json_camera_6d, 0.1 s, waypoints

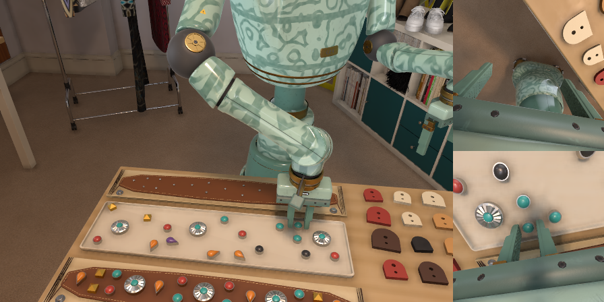R 164 162 832, 1 82 57, -99 -7 11, 25. L 548 -20 948, 1 82 57, -88 28 -39, 110. Base. Camera 628, -1 -82 -57
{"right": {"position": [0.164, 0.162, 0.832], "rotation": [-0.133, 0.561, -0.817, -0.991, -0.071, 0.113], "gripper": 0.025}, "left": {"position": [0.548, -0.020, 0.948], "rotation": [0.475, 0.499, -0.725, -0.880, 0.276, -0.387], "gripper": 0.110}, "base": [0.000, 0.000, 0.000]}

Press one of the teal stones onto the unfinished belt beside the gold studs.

{"right": {"position": [0.164, 0.162, 0.832], "rotation": [-0.125, 0.561, -0.818, -0.992, -0.066, 0.106], "gripper": 0.000}, "left": {"position": [0.548, -0.020, 0.947], "rotation": [0.475, 0.498, -0.725, -0.880, 0.276, -0.387], "gripper": 0.110}, "base": [0.000, 0.000, 0.000]}
